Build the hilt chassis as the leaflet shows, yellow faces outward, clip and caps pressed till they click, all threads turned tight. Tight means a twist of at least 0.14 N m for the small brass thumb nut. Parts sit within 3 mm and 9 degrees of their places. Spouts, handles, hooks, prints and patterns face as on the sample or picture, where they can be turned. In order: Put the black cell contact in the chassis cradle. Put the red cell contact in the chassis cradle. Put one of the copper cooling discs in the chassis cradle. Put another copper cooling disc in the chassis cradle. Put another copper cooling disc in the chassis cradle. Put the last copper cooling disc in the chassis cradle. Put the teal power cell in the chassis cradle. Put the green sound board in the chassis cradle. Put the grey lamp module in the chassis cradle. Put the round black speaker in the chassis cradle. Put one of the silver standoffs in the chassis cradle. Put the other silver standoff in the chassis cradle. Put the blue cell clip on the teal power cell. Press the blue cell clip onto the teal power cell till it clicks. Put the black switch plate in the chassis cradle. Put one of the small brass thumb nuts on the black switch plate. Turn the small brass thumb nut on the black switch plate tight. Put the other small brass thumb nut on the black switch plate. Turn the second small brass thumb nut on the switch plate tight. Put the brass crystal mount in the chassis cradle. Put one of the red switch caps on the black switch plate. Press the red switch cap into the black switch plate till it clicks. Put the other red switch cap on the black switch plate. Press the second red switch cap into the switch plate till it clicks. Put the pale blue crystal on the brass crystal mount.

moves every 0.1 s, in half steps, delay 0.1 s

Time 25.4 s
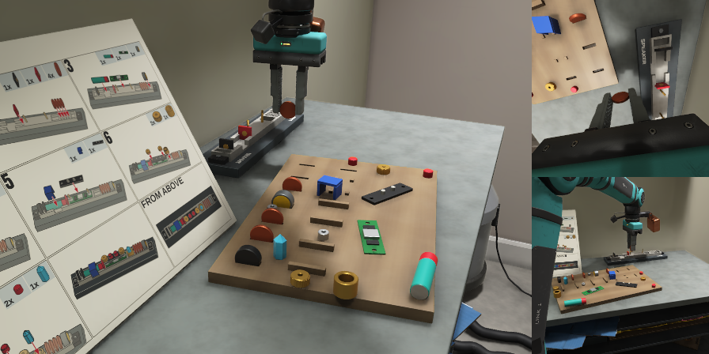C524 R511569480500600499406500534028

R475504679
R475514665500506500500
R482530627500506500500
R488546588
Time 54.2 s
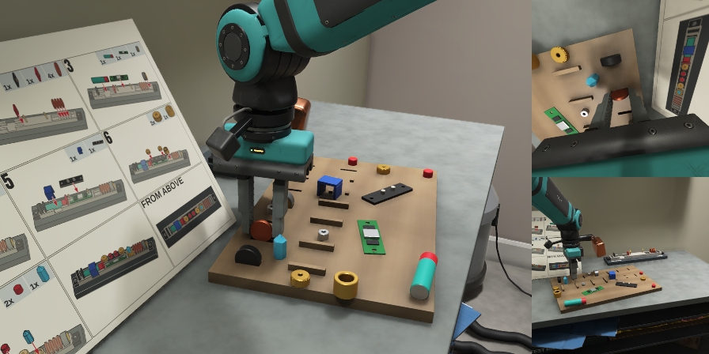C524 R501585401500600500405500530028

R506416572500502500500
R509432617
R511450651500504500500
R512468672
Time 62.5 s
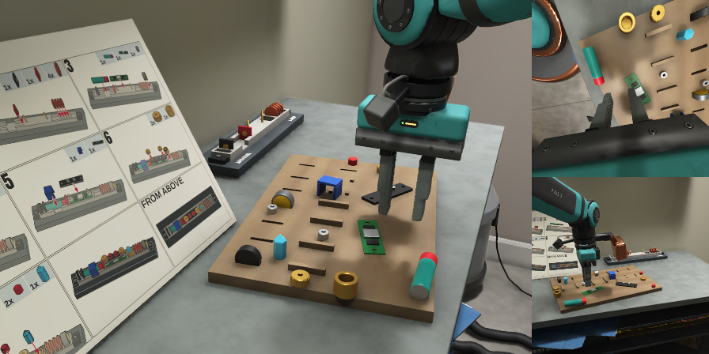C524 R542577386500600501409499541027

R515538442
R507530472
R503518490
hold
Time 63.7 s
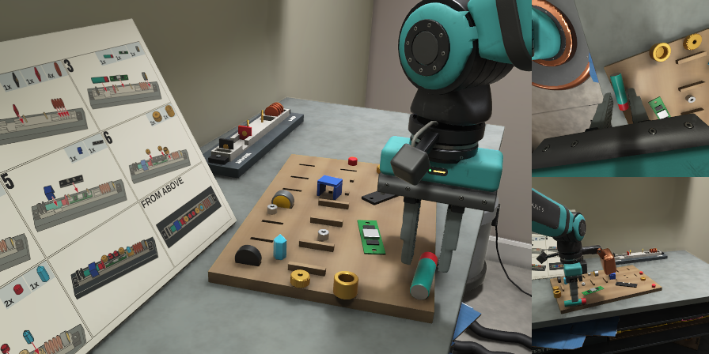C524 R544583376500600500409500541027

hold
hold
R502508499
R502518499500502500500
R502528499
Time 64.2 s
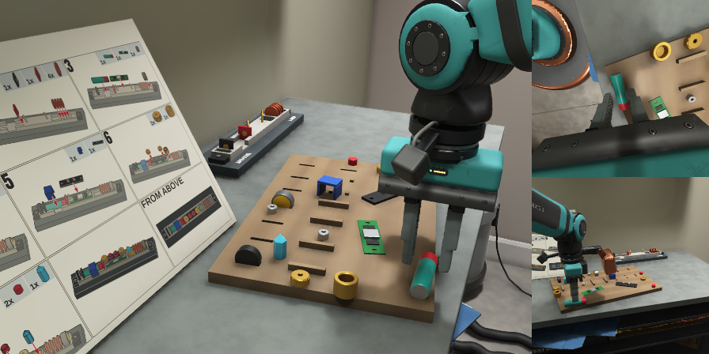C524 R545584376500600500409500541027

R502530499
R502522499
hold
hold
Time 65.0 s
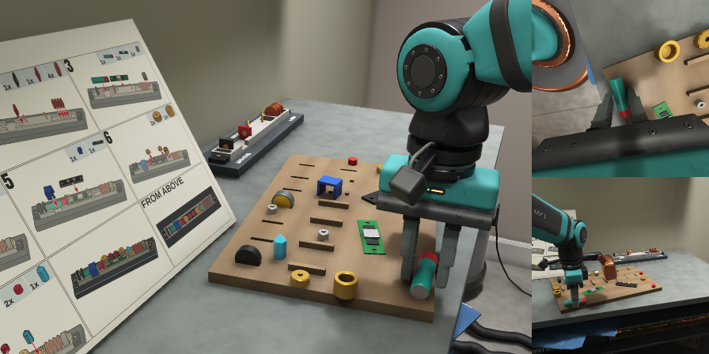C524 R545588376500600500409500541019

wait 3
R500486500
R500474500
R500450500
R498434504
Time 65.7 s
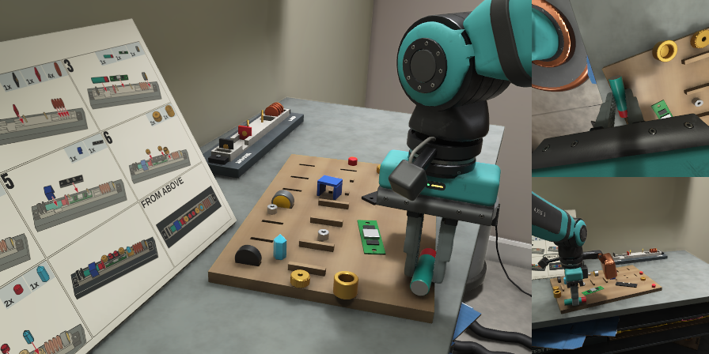C524 R545585377500600500409500541018

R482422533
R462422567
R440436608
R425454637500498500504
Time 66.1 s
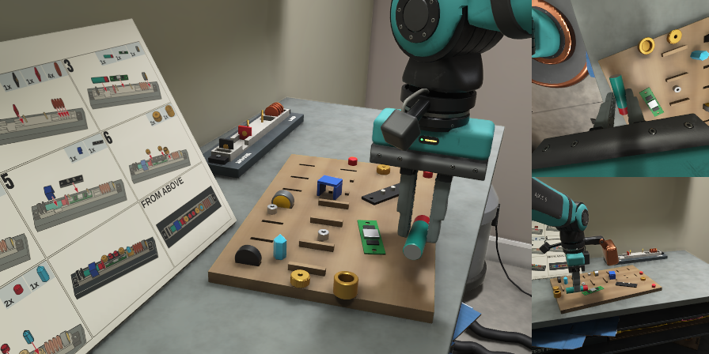C524 R540574384500600500409500541013

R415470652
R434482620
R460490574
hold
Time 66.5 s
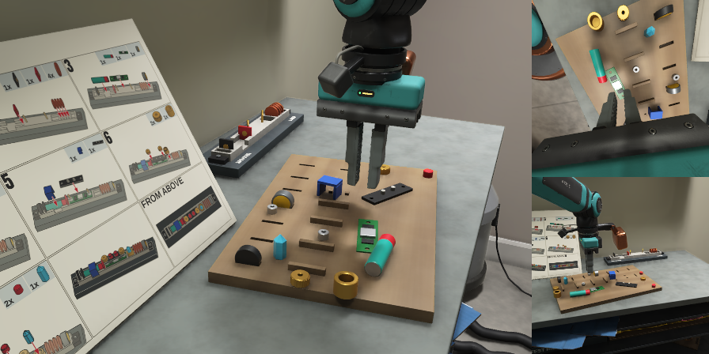C524 R530570404500600500409500541013

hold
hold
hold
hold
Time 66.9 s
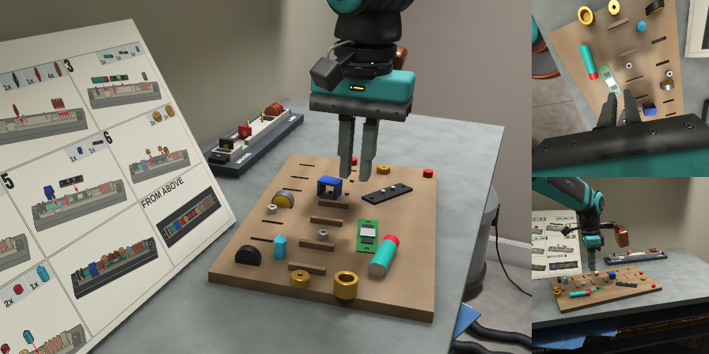C524 R529570405500600500409500541013

R507496485500500500514
R512498469
R523510441500502500500
R531528418500504500500
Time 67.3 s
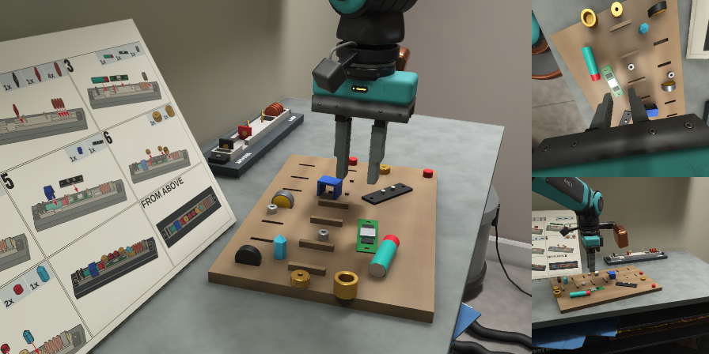C524 R530570402500600500409500541027

R536546407500506500500
R534558411
R524558435500504500500
R515554459
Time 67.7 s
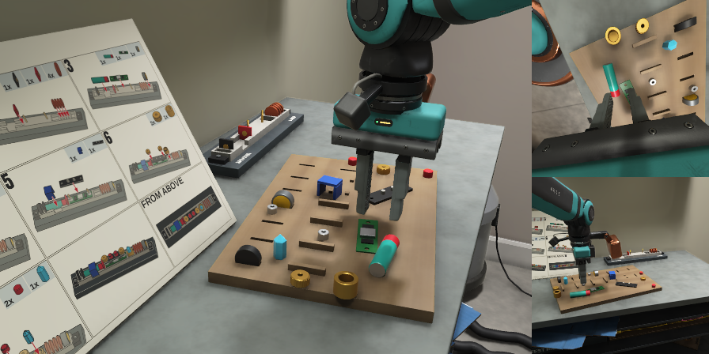C524 R535578389500600500410500543027

R507536482
R504520492
hold
hold
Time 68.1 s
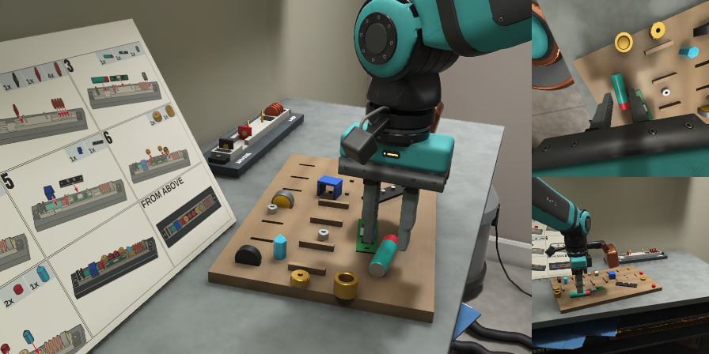C524 R536583386500600500410500544027

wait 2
R500508500
R500518500
R500526500
R502528499
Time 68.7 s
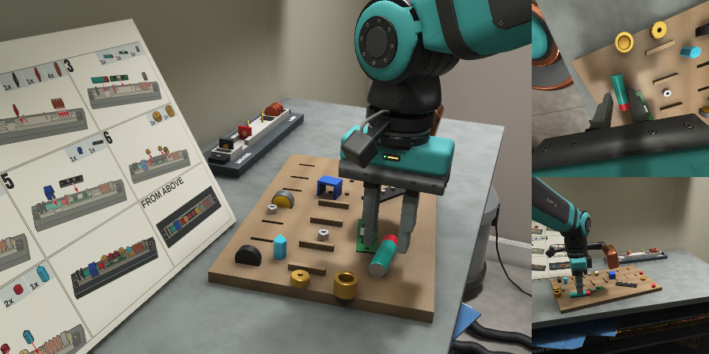C524 R536584387500600500410500544027

R502520499
hold
hold
hold
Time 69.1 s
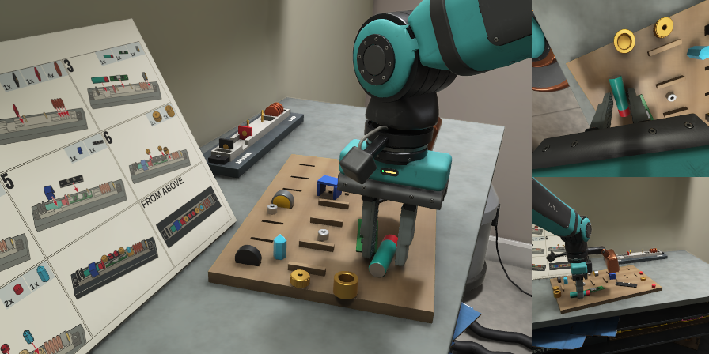C524 R536588387500600500410500544027

R500498497500500500484
hold
hold
hold
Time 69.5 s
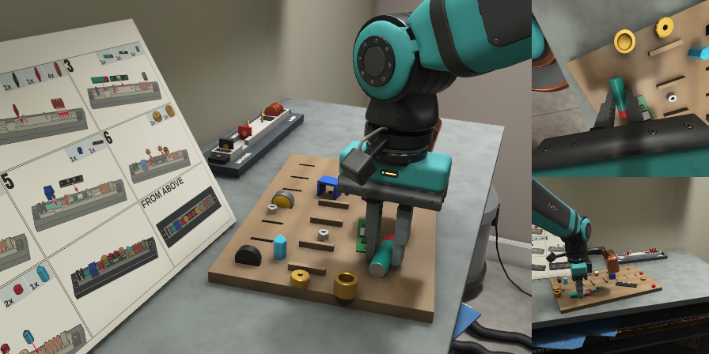C524 R536588386500600500410500544018

hold
R502498499500500500493
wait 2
R500486500
R500474500
R500450500
R496432505
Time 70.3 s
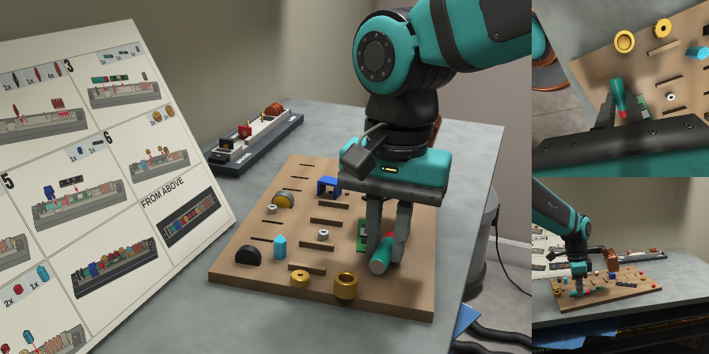C524 R536585386500600500410500544018

R482420536
R463420572500498500500
R441434613
R427452640
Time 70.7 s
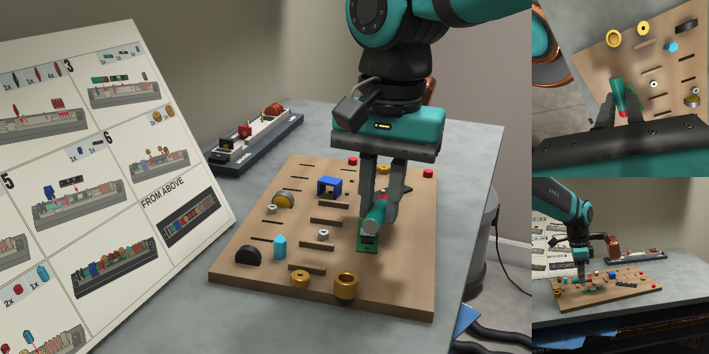C524 R532573395500600500410500543018

R420468655500498500500
R416478663
R415484664501496502500
R413488666
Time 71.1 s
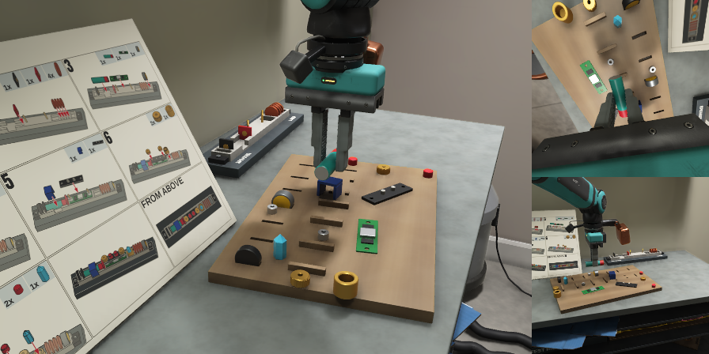C524 R519569419501600499409501542018

R413492666
R413496666501498502500
R414498667
R413502666500498500500
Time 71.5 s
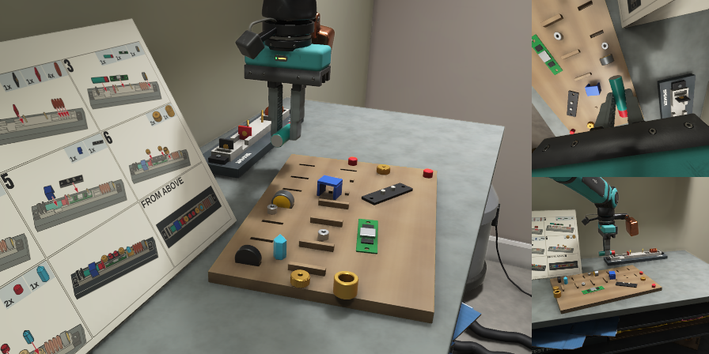C524 R506568445500600499409500541018

R415506662
R418512655503498500500
R431522632503498500500
R445532605
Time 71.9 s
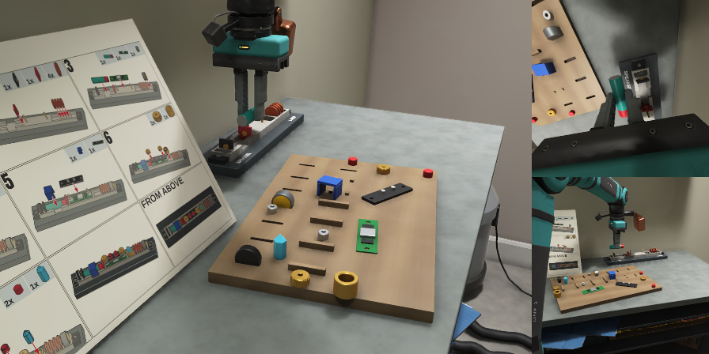C524 R494570469500600499408501540018

R466540565
R482542533
R493532510
hold
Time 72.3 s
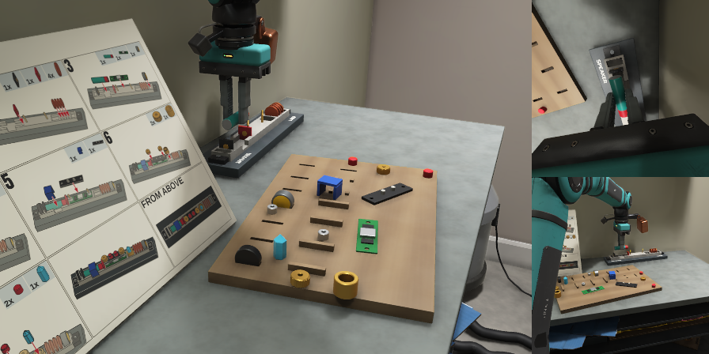C524 R489576478500600500408500540018

hold
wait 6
R499496496
hold
hold
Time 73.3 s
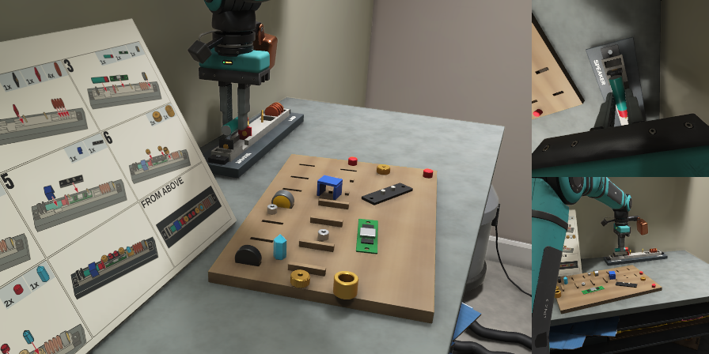C524 R489578478500600500408500540018

R500498497
R502502499
R502504499
R502506499
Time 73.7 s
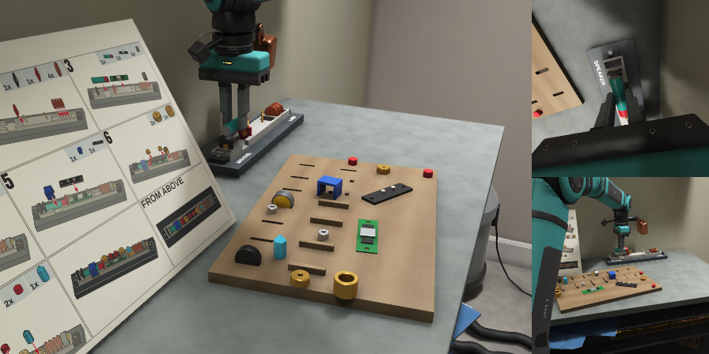C524 R489578477500600500408500540018

R502500499
R500496497
hold
R500498497
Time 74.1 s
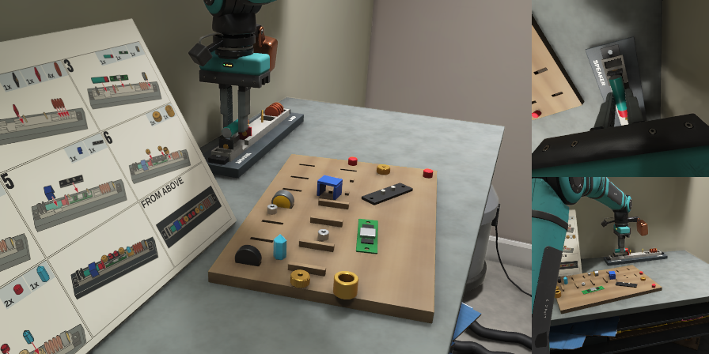C524 R489579477500600500408500540018

R500504497
R500510497
hold
R500504497
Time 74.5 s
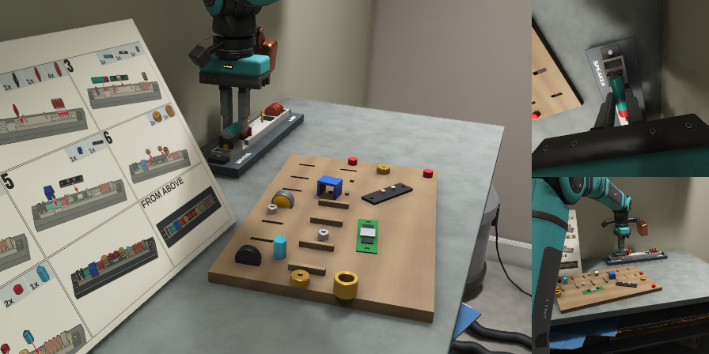C524 R489580477500600500408500540018

hold
hold
hold
R500508497
R500516497
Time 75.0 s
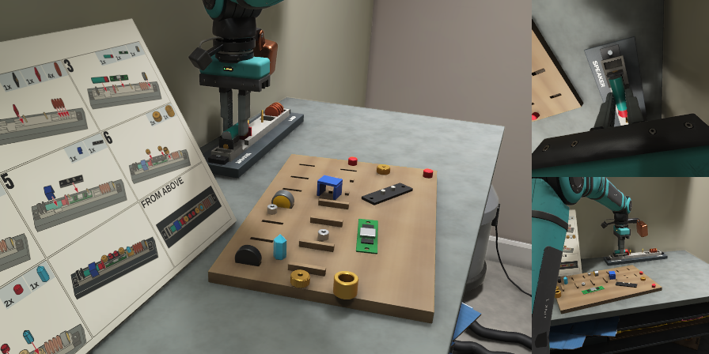C524 R489581477500600500408500540018

R500526497
R499528498
R500520497
hold
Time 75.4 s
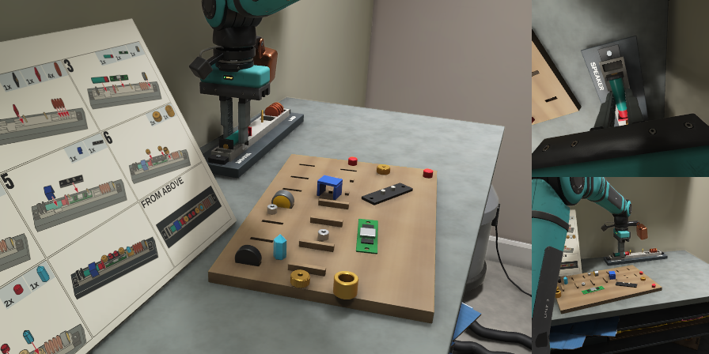C524 R489585477500600500408500540018

hold
hold
hold
R500498500500500500510
R500498500500500500507
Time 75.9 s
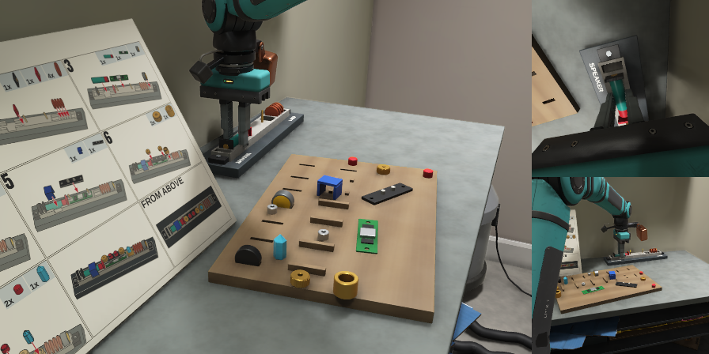C524 R489586477500600500408500540019

hold
hold
R500496497
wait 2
R500486497
R500472497
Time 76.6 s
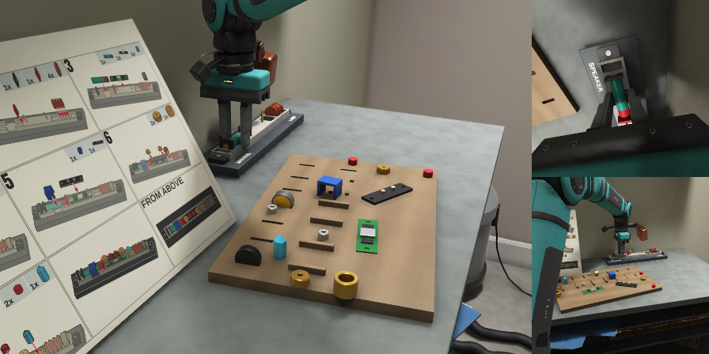C524 R489585478500600500408500540025

R502448496
R505430489
R525426457500496500500
R548432417500494500500
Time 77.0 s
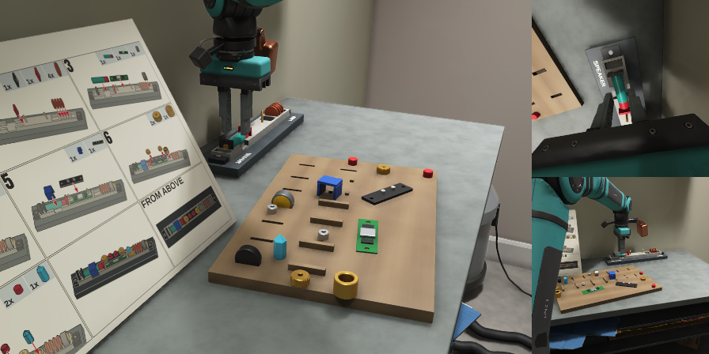C524 R490577476500600500408500539025

R572450378500490500500
R586466353500490500500
R593484340500488500500
R596496337500488500509
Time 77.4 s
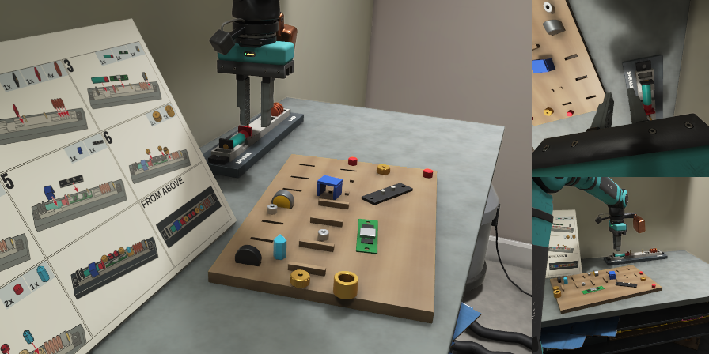C524 R502571457500600500406500535025

R597504335500488500500
R597508335500486500500
R597512335499486498500
R598516336499488498500
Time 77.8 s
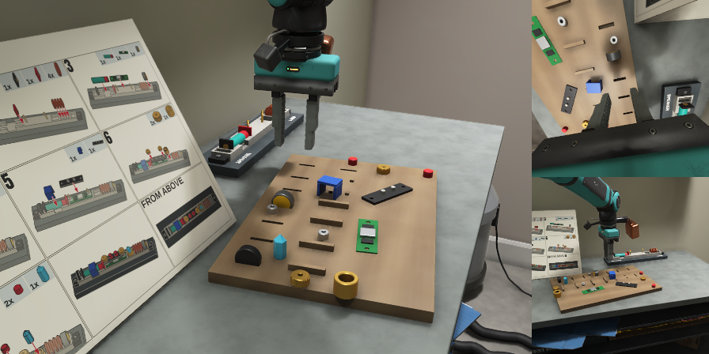C524 R516572432500600500404499528034

R594522341499488498500
R590528349500490500500
R574536374500490500500
R555546405
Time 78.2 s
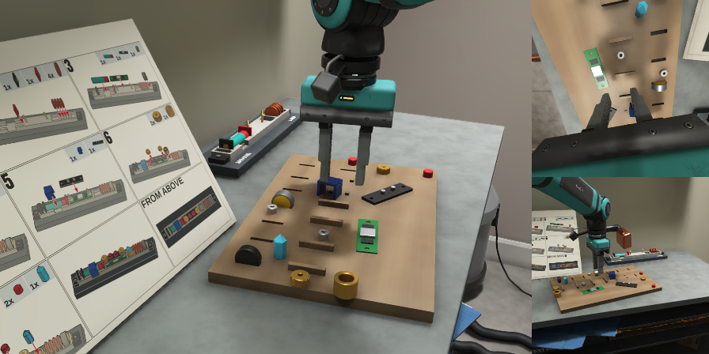C524 R530576409500600501403500522034

R533552444
R516552471
R508536487
R504520495
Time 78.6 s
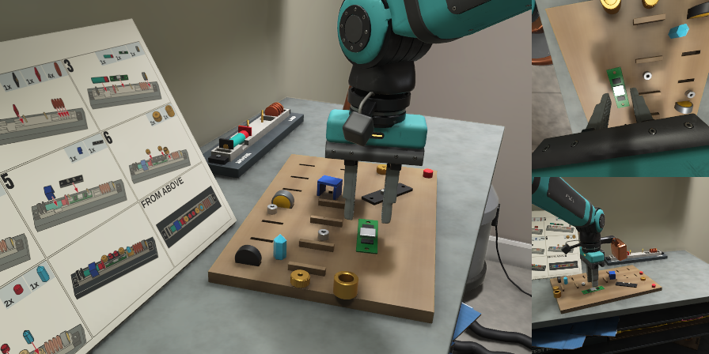C524 R534584402500600500402500521034

hold
hold
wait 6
R502506499
R503512500
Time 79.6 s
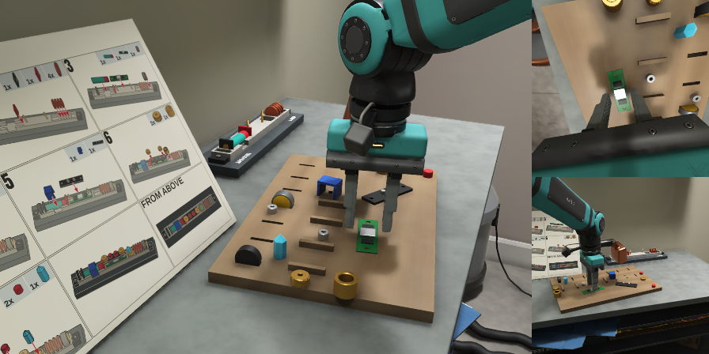C524 R534585402500600500402500521034

R503520500
R502520499
R502514499500498500500
hold
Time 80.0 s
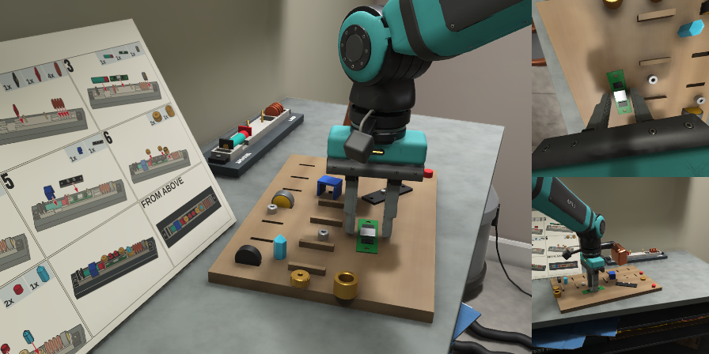C524 R534588402500600500402500521034

R500502500
hold
R499500498500500500486
hold
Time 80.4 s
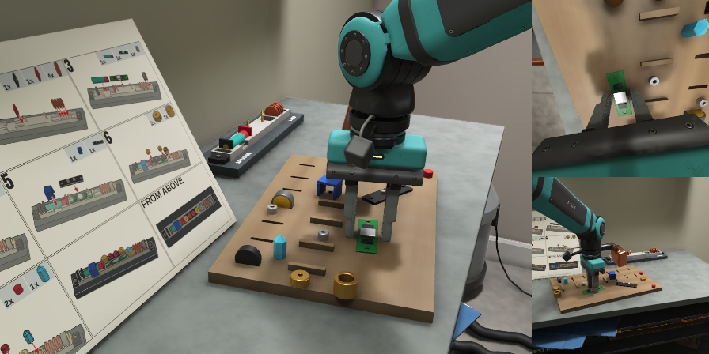C524 R534589402500600500402500520028

hold
R502500499
hold
R502500499500500500495
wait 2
R502488499
R500474497
R500452497
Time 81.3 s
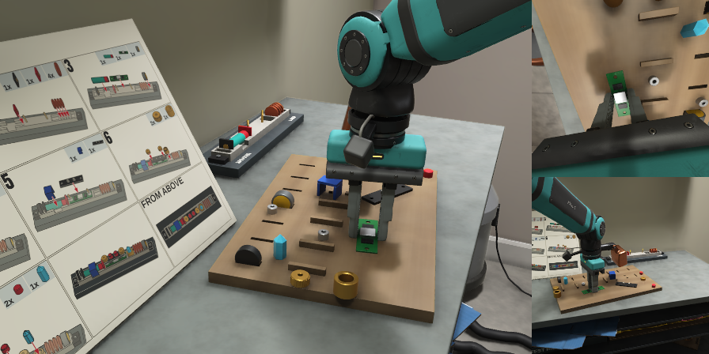C524 R534588402500600500402500520025

R498432504
R489418528500502500500
R475412563500504500500
R459426607500506500500
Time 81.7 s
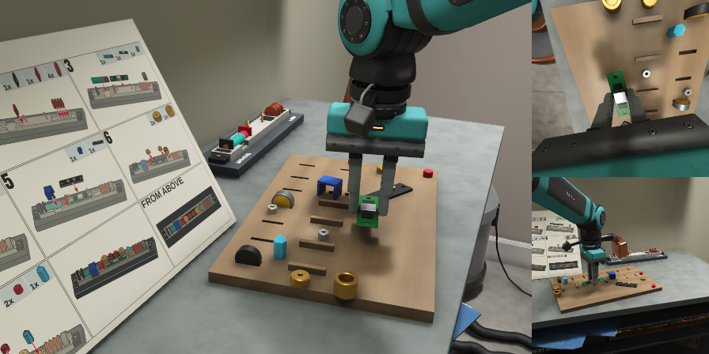C524 R533577405500600500402500521025

R447446638500508500500
R440464661500510500500
R435476669500510500500
R433484673500510500500
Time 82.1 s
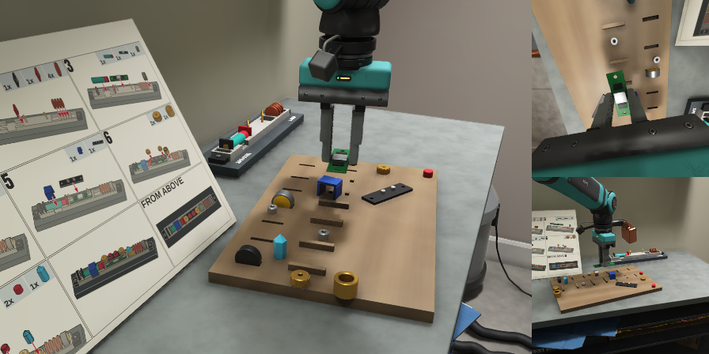C524 R524570427500600500403500525025

R433488673500510500500
R435492675501512502500
R435494675501512502500
R433498673503512500500
